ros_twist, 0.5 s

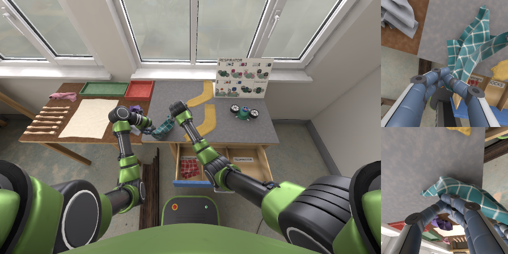R 639 124 873, 13 36 -92, -96 27 -3, 0, tips 0 -4 146, 12 2 147, -12 4 148. L 528 250 888, 14 -4 -99, 18 -98 7, 0, tips 0 3 144, 12 2 146, -12 -1 147. Base. Head 0 57. Camera 104 2 1601, 54 0 -84, 0 -100 0

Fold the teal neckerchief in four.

right_twist: {linear: {x: -0.005, y: -0.015, z: 0.048}, angular: {x: -0.07, y: -0.04, z: -0.12}}
right_gripper: {position: 0.000}
right_thumb: {thumb_x: 0.000, thumb_y: 0.000, thumb_z: 0.000}
right_index: {index_x: 0.000, index_y: 0.000, index_z: 0.000}
right_middle: {middle_x: 0.000, middle_y: 0.000, middle_z: 0.000}
left_twist: {linear: {x: 0.015, y: 0.012, z: 0.040}, angular: {x: -0.08, y: 0.06, z: 0.21}}
left_gripper: {position: 0.000}
left_thumb: {thumb_x: 0.000, thumb_y: 0.000, thumb_z: 0.000}
left_index: {index_x: 0.000, index_y: 0.000, index_z: 0.000}
left_middle: {middle_x: 0.000, middle_y: 0.000, middle_z: 0.000}
cmd_vel: {linear: {x: 0.000, y: 0.000}, angular: {z: 0.000}}
head: {pan: 0.00, tilt: 0.00}
